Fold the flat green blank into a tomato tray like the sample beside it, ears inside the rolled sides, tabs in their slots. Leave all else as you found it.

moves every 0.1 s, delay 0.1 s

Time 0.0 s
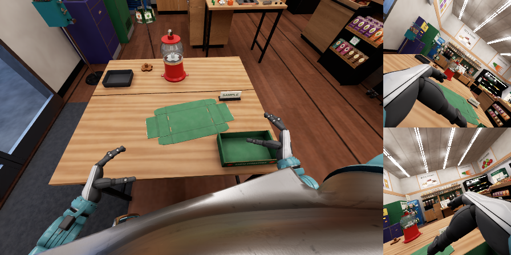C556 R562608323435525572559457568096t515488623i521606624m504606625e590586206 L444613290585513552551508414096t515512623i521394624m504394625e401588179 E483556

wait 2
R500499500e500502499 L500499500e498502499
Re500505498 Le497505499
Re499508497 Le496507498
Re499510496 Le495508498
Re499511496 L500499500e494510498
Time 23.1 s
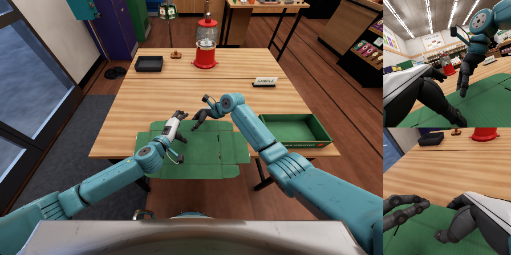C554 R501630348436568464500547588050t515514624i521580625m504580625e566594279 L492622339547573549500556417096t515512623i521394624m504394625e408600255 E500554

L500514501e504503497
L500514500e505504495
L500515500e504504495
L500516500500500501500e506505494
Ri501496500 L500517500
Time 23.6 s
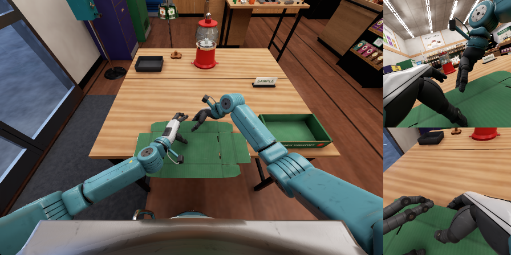C554 R501631348436568463500548588052t515514624i520583625m504580625e567594280 L492627340547573549500555417096t517511624i521394624m504394625e409601256 E500554

Ri501494500 L501515500t497503499
Ri502493500
L502513500t495505498
Ri502493500 Lt494506498
R500497500i501493500 Lt494507497
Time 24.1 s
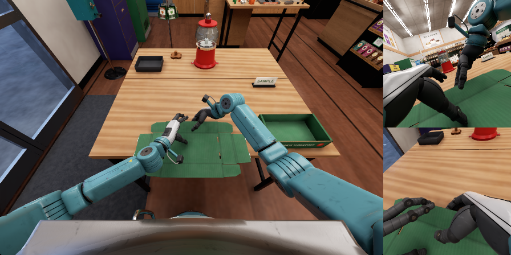C554 R501631348436568464500548588052t515514624i521582625m504580625e566594280 L492628340547575547499554416096t518508624i521394624m504394625e409600256 E500554

R501489493502500500500i501493500e512502496 Lt494508497
R502482486503500500500i501493500e521502493 Lt494509496
R502482480504500501500i501492500e521504489 Lt493510496
R501486477503499501500 Lt493511496
R500492474503499500500i500491499 Lt492511495
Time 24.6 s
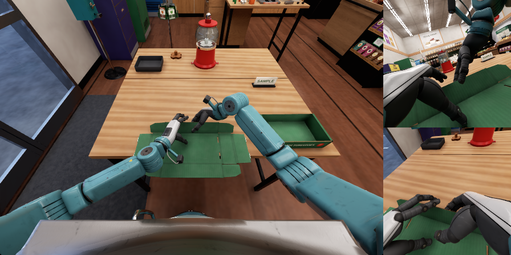C554 R502625343436569467501544590053t515514624i522582626m504582626e573595277 L492628340547575547499553415096t517508624i521394624m504394625e409600256 E500554

R500498472503500500500m500496499 Lt492511495
R500506471503500500500m500494499 Lt492511495
R500511474502499500500m500491499 Lt491512495
R500511482i499499500m499488499
R500507493i499504500m499485498 Lt491513494
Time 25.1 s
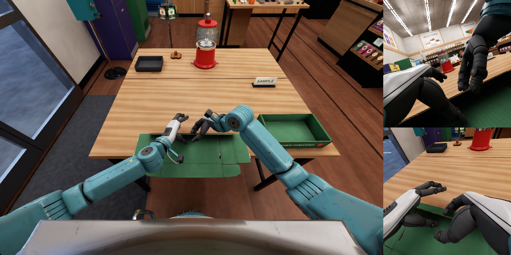C554 R502624330435571472500537593052t515514624i522573625m505588626e579600267 L492628340548574547499554416096t516510624i521394624m504394625e409600256 E500554

R500501507496500500500i499506500m499484498
R500497518495500500500i500505500m499483498
R501497525495500499500m499488498 Lt491514493
R501501528495500499500
R502507529496500499500 Lt491515493
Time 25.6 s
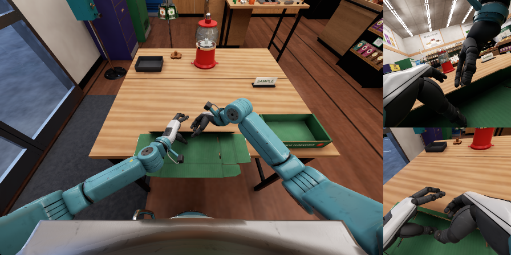C554 R502622337435570469500541591047t515514624i521579625m504573624e577598271 L492628340548574547500554416096t516510624i521394624m504394625e409601256 E500554

R502512526496500499500m499500500 L499514499
R501509517m500503501
Rm500506502 Lt491515492
Rm501507501
R500501501 Lt490516492
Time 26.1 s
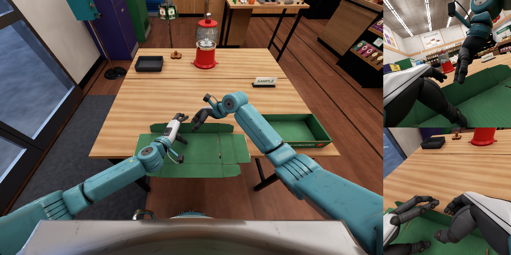C554 R502625345436569465500545589048t515514624i521580625m504575625e572594279 L492628341548574547500554416096t516510624i521394624m504394625e409601256 E500554

Rm500503500
R501498500501500500500t500499500i500501500m500503500
R510482498505500500500 L499515499501500501500t490516492
R518468496510500500500t500498500i500502500 L499515499500500501500
R516474492514500500500i500501500 L499515500500499501500t490517491
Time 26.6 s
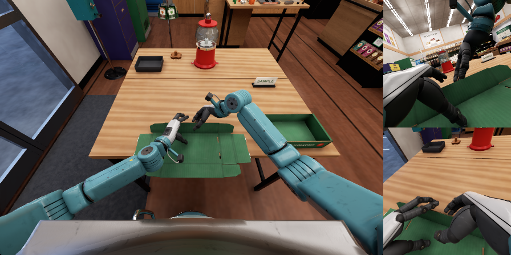C554 R505620344436570469500540592052t515514624i521580625m504581625e574594278 L492628341548575546500553415096t516511623i521394624m504394625e409600256 E500554

R509489487516500500500i500501500 L500515500500499501500
R504499483517499499500 L499515499500500501500t490517491
R503502482517499499500 L499516499500500501500
R503504480517499499500 L499516498500500501500
R502504479517498499500t500499500i500501500m500501500 L499516498499500501500t489516491
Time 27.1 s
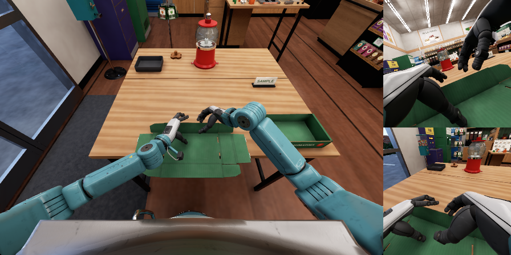C554 R509616337437577492500510599054t515512624i521581625m504581625e584599265 L492628342548576543500549413096t516512623i521394624m504394625e409599258 E500554

R502505478518498499500 L499516498499499501500
R502505477518499499500 L499516498499499501500t489517491
R502506476518499499500 L499515497500500501500
R502506475518499499500t500499500i500501500m500501500 L499516498500500501500
R502506475517499499500 L499516498499500501500
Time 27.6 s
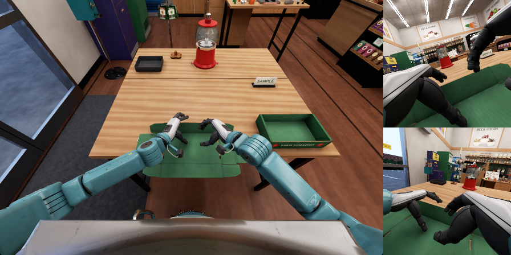C554 R510618325439577516497477597055t515512624i521582625m504582625e590604245 L492629342549578539500545411096t516512623i521394624m504394625e408598261 E500554

R502506474517499499500t500499500 L499516497499500501500
R501506472518499499500 L499516497500500501500t489515492
R500506470518500499500t500499500i500501500m500501500 L499516497500500501500
R498507467518500499500 L499516497499500501500
R496508465518500499500 L500516497499500501500t488514492
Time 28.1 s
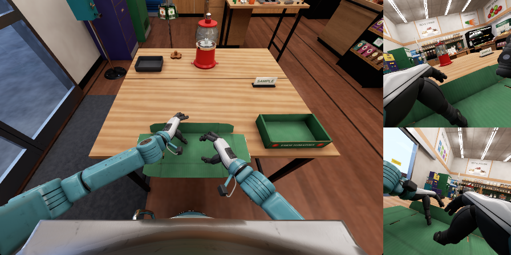C554 R511621311440569540495447585058t515511624i521583625m504583625e588604219 L492630342550580535500540408096t516512623i521394624m504394625e407597263 E500554

R495509465518500500500 L500515497500500501500
R494510465518500500500 L499515497500500501500
R492517465518500500500 L499515497499500501500
R490523470517500500500 L498516497499500501500
R491528485511500501500e468501495 L498515497499500501500t490513493
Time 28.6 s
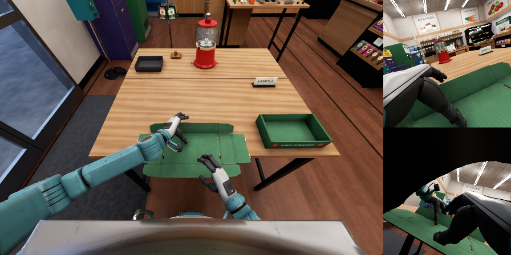C554 R508627293441553561495422562058t515510624i521584625m504583625e571598191 L492630343550581531500535406096t515512623i521394624m504394625e407596265 E500554

R494529503506499501500e479510513 L498515497499500501500
R496518519e491514521 L499515497499500501500t489511493
R497504526 L499515497t490510494
R498499518 L499514496501500501500
R499499507
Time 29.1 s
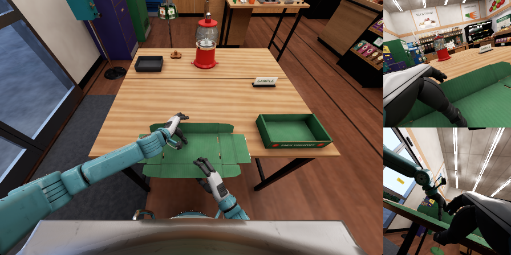C554 R505635298440547565495417555058t515510624i521584625m504583625e560602195 L492631343551582527500531405096t515514622i521394624m504394625e407594266 E500554

hold
hold
R500493499 L503514496502508503500
R500486498499500500500 L508515496502516505500
R500483499498500500500 L509515496502519506500
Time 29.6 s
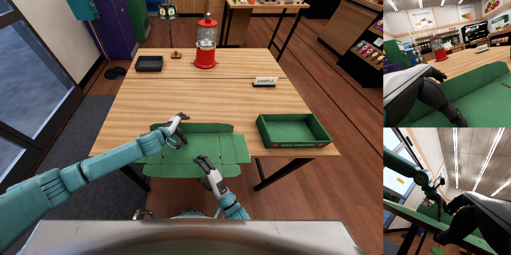C554 R505633298440547564495417556059t515509624i521584625m504583625e561602196 L494631343552582523493531405096t515514622i521394624m504394625e406593268 E500554

R500483502497500500500 L509515495502519506500t489508495
R500482506497500500500 L508515495502519505500
R500482508497500500500t501505500 L507515494502520505500
R500483510496500500500t501507500 L506514494502520505500
R500485512496500500500t501510500 L506513494503520504500t489505496
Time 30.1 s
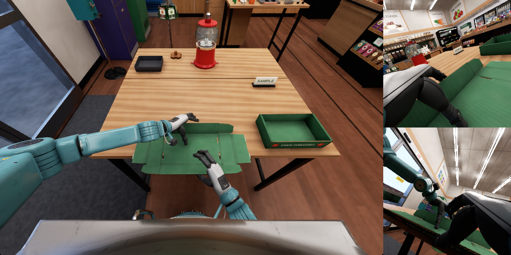C554 R505625300440551562495421560066t515503624i521584625m504583625e566602195 L499632341549587504458528414096t515518621i521394624m504394625e404578283 E500554

R501488515497500500500t501512500 L506513495504519503500
R500490517497500499500t500514500 L504512494505519502500t489503497
R500491518497500499500t500516500 L504511493506520502500
R500494520497500500500t499517500 L503510492506520501500t488501498
R501497524497500500500t499518500 L501510493505516500500t488501498
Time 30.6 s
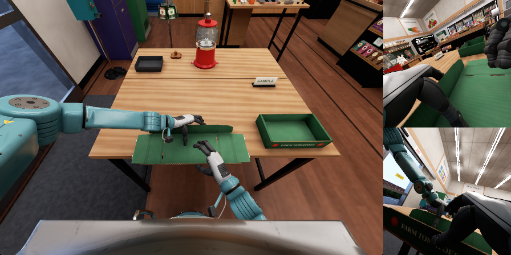C554 R505620307440555558494425566065t516504624i521584625m504583625e572604202 L503632339543590492431527433096t515520619i521393624m504394625e411559298 E500554

R501501527496500499500t499517500 L500511494504511500500t488500498
R501506527496500499500t498517499 L500511495504509500500t488500498i501501501
R501511525497501499500 L500511496504508499500
R500510518t496513499 L499512497503506498500t490500498i502501501
R500505508t495508499 L498512498502502498500t492499499
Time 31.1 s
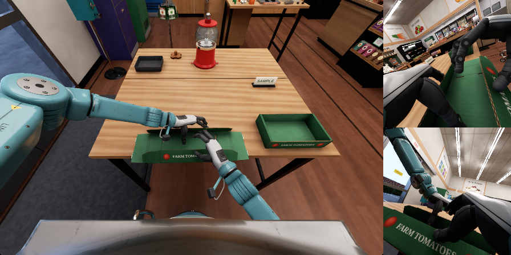C554 R505622318440559555494429570052t518517624i521584625m504583625e575608216 L504632337540591488420527446096t512521619i520395624m504394625e418550303 E500554

R500500499t495504499 L496512500501495497500t492498499i503500500
R501498495501500500500t495501500 L493513503499488497500t495498500
R501497492502500500500t495498500 L491513504498484497500t497496501
R501498491502500499500t496495500 L491513504499483496500t500495502
R500499490502500499500t496493500 L491513502500483495500t501494502
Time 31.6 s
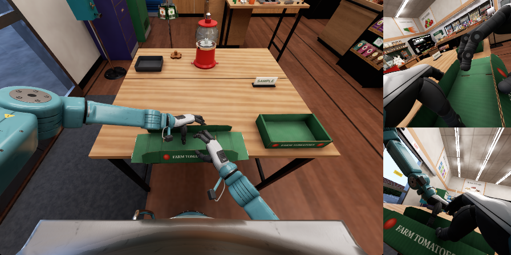C554 R505621316440558555495428569048t516520624i521584625m504583625e575607214 L503632339541591491430525433096t511520619i522394624m504394625e413555300 E500554

R500500489502500500500t497492500 L491513501500482494500t500492503e480556463
R500501488502500500500t498493500 L491513500501482493500t500491503
R501501489503500500500t498494500 L492514500503481493500t501490503
R501502489t499496500 L492514500504481493500t502489503i499500500
R500502489502500500500 L492515500504480493500t503490503
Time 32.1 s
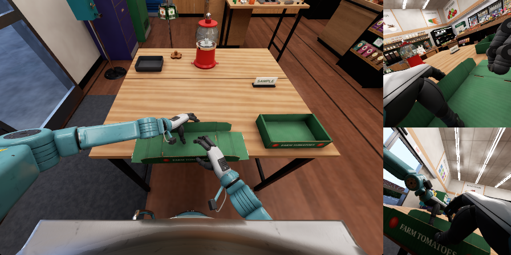C554 R505620309440556558494425566059t513510624i521584625m504583625e574606207 L498631342547588504458526413096t510513622i523395624m504394625e404574287 E500554

R500503490503500500500t501499500 L492515500504480492500t503492502
R500505490t502500501 L492515499504480493500t503492502
R500507490502500500500t502501500 L492514499504480493500t502493502
R500507490502500500500t502502500 L493513499505481494500t500494502
R501505494 L496513499505486496500
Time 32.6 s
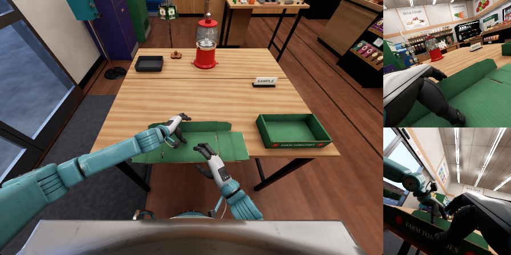C554 R505621304440554560494423563060t514508624i521584625m504583625e571603200 L493631342550585519487528405096t516506624i522394624m504394625e405591271 E500554

R501502499 L500513500504493498500t498496501
Lt496500499
L501512500t494502499
Lt492503499
Lt492504499
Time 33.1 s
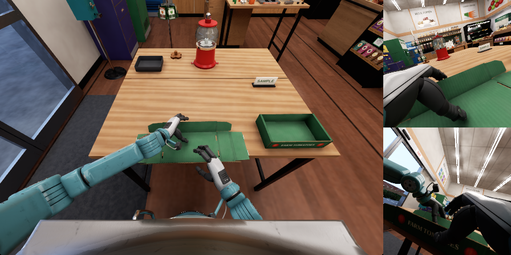C554 R505622302440553560494422562059t515510624i521584625m504583625e569602198 L492632342551582526499530405094t520503625i522394624m504394625e408596265 E500554

R500501502 Lt491506498
Lt491507497
R500501502
Lt491507497
L500511499t493506498
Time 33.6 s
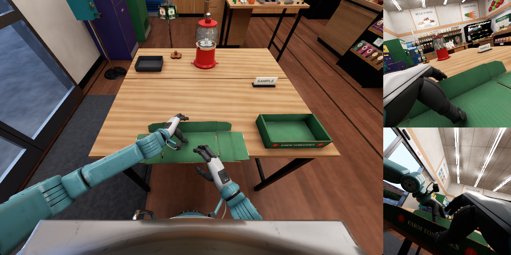C554 R505622302440553560494422562059t515510624i521584625m504583625e569603198 L492632342551582526500531405095t520504624i522394624m504394625e408596264 E500554

Lt493505499
Lt493503499
Lt492501499
Lt491500500
hold
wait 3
